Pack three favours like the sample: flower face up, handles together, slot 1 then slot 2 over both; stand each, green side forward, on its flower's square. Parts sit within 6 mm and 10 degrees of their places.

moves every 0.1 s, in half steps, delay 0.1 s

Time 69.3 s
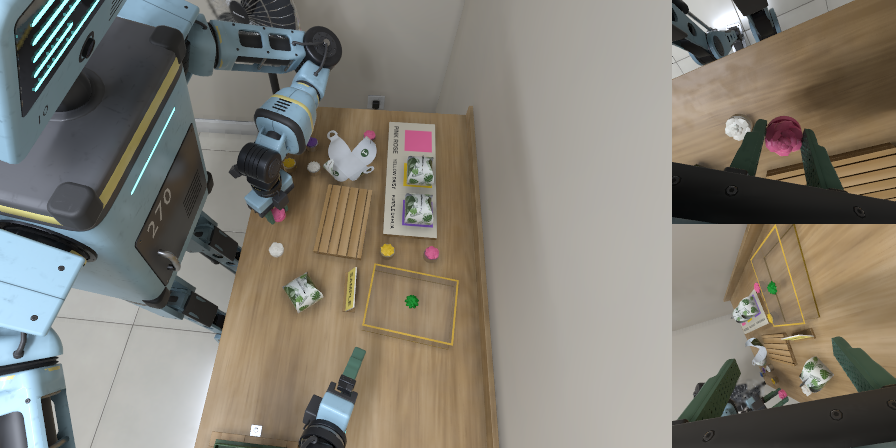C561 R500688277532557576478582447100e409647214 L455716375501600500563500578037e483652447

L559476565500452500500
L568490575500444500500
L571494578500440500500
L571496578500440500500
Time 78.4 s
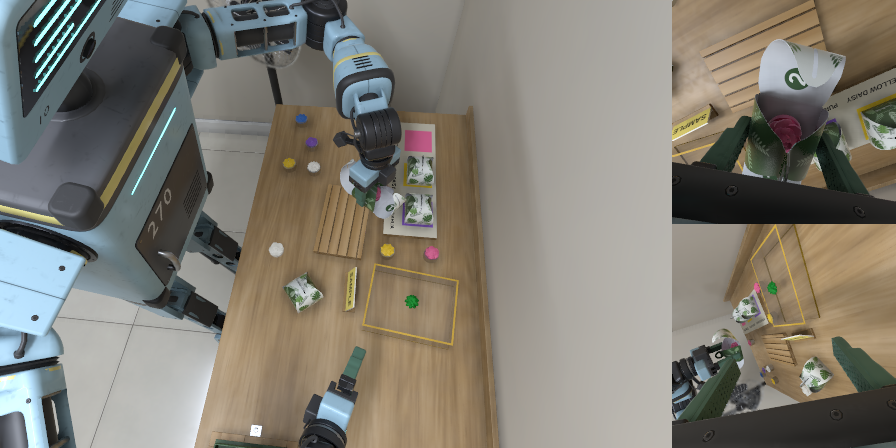C561 R501688277532557576478582447100e409647214 L515695373500600500576500565070e488633448

R525514557 L526470397499588498500
R534518579 L526468397500588500500
R537520589 L526470397500586500500
R536518585 L526470404497582499500
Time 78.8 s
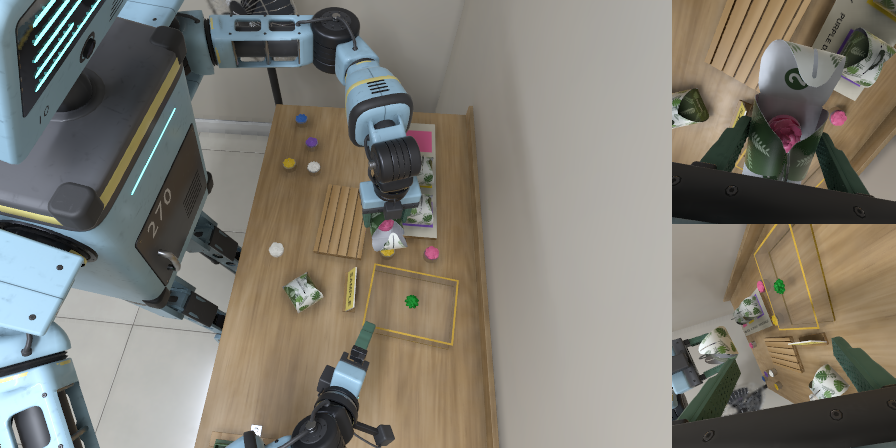C561 R506691291531557576478582447100e416651218 L521688350500600500600500505070e494630425

R527514565e546512527 L520476424497566499500
R516510543 L511484450500544500500
R507504521 L505494475500522500500
hold
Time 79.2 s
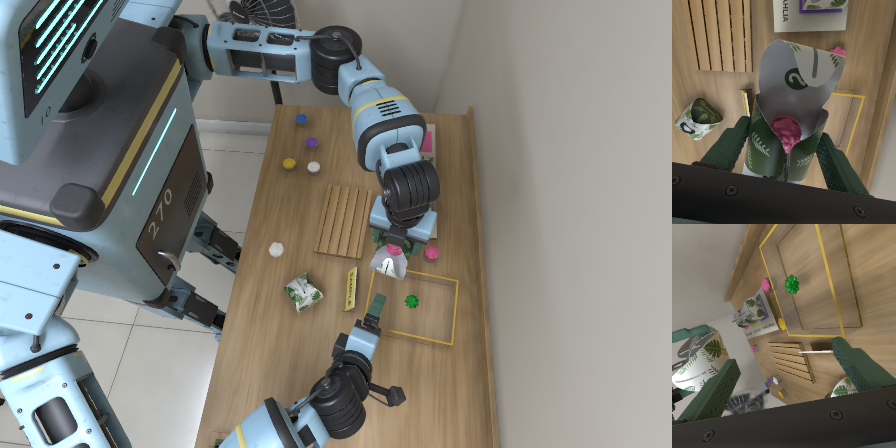C561 R511694304531557576478582447100e426655224 L524683335500600500593500463070e495627407

R500500500
L501500502
hold
hold
R502500512500498500500
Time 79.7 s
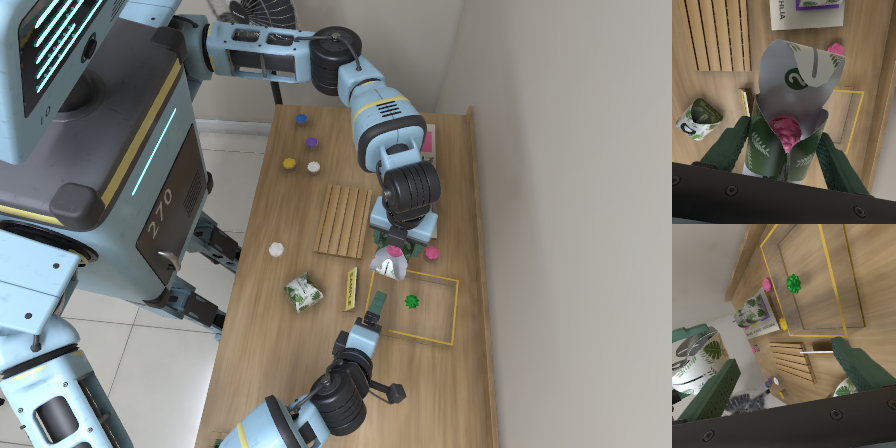C561 R512694304532557576478582447100e427655225 L525683335500600500593500462070e495627407

R504500526
R509498541500498500500
R513496548500498500500
R517492547
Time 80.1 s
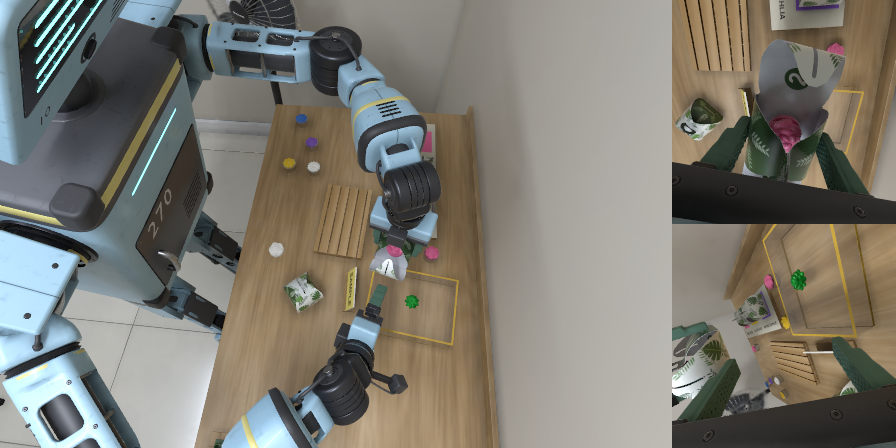C561 R512694309531557576479582447100e430655227 L525683335500600500593500462070e495627407

R517490541
R512490530
R507492521
R505498515
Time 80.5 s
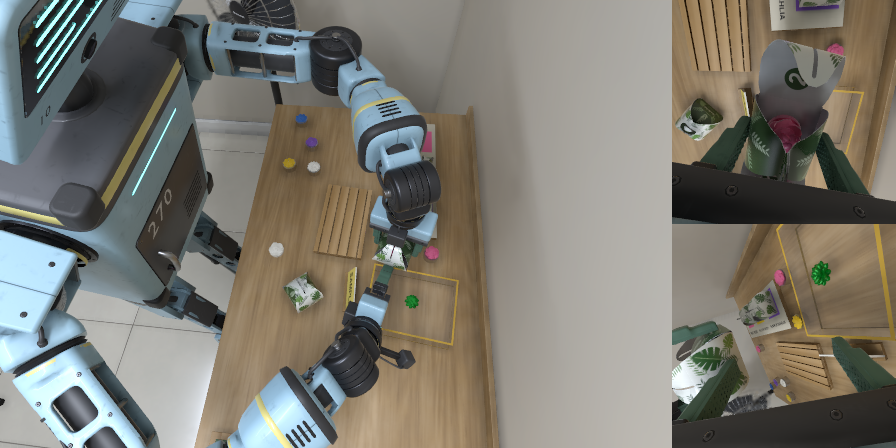C561 R516692318530557576479582447100e436656231 L525683336500600500593500463070e495627407

R504500511
R502500508
R502500506
hold
